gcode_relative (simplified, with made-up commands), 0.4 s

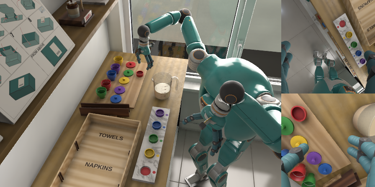R 255 -508 185, 1 -1 -100, -22 97 -1, 70, tips 0 -44 145, 12 43 146, -12 43 147. L 471 248 411, 21 -20 -96, 16 -96 23, 126, tips 0 75 145, 12 -74 147, -12 -74 147. Base. Camera 940 662 1170, -36 -65 -67, -86 51 -3

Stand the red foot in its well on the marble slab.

T1 G91 G1 X-20.4 Y-85.8 Z-26.9 A0.7 B-1.2 C-0.1 S69.9
